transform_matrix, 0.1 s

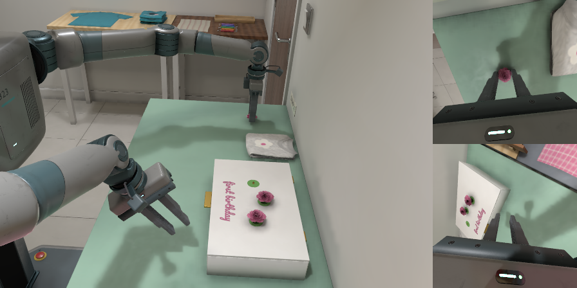R 546 -201 110, 47 25 -85, -81 -27 -53, 29. L 749 509 21, -1 -1 -100, 1 -100 1, 38. Base. Camera 639 -818 723, -2 84 -54, 100 4 4
right matrix: 0.363 -0.806 0.467 0.546 -0.929 -0.272 0.253 -0.201 -0.077 -0.526 -0.847 0.110; gripper: 0.029
left matrix: 1.000 0.007 -0.006 0.749 0.007 -1.000 -0.007 0.509 -0.006 0.007 -1.000 0.021; gripper: 0.038
base: 0.000 0.000 0.000

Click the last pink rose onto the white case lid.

right matrix: 0.363 -0.806 0.467 0.546 -0.929 -0.271 0.253 -0.201 -0.077 -0.526 -0.847 0.110
left matrix: 1.000 0.007 -0.003 0.749 0.007 -1.000 0.001 0.507 -0.003 -0.001 -1.000 0.036; gripper: 0.037
